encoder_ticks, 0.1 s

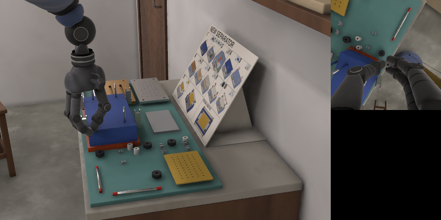R joints 136 35 -122 132 -64 25 -24, 561 -150 109, 0 -1 -100, -89 -45 0, 0, tips 0 -12 177, 15 11 179, -15 10 178. Torso joints 525. Base. Camera 577 -1286 650, 15 90 -41, 98 -18 -2
3592,2442,661,3549,1320,2329,1770,0,0,-12,177,15,11,179,-15,10,178,525,0,0,2048

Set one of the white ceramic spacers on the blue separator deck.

3612,2389,696,3515,1321,2387,1687,0,0,-6,174,15,6,177,-15,7,177,524,0,0,2048
